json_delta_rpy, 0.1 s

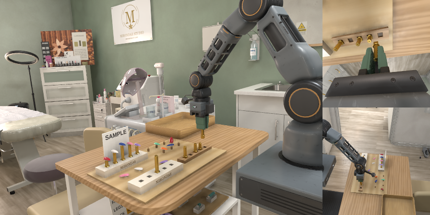R 466 -51 116, -1 0 -100, 6 -100 0, 11. Base. Camera -126 741 391, 71 -68 -19, -70 -71 -5

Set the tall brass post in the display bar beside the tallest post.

{"arm": {"position": {"x": -2.3, "y": 22.9, "z": 6.1}, "grip": 0.00}}
